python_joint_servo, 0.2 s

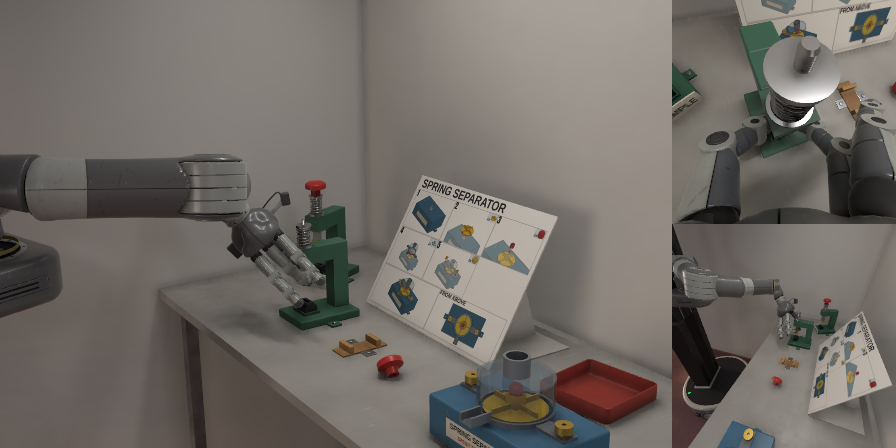R joints 58 89 78 116 78 -108 47, 671 -135 919, 49 -47 -73, -66 -75 4, 19, tips 0 -23 176, 30 106 172, 0 19 177, -30 107 170. Torso joints 817. Base. Camera -626 -1369 1528, 72 64 -27, 65 -76 -3
arm.servo_j([1.021, 1.552, 1.359, 2.023, 1.369, -1.889, 0.824])
arm.gripper.move(0.019)
arm.move_thumb(0.000, -0.023, 0.176)
arm.move_index(0.030, 0.106, 0.172)
arm.move_middle(0.000, 0.019, 0.177)
arm.move_ring(-0.030, 0.107, 0.170)
torso.move(0.817)
base.move(0.000, 0.000, 0.000)

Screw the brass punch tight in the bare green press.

arm.servo_j([1.167, 1.601, 1.381, 2.108, 1.187, -1.652, 0.452])
arm.gripper.move(0.004)
arm.move_thumb(0.000, -0.016, 0.173)
arm.move_index(0.030, 0.108, 0.170)
arm.move_middle(0.000, 0.010, 0.174)
arm.move_ring(-0.030, 0.099, 0.174)
torso.move(0.816)
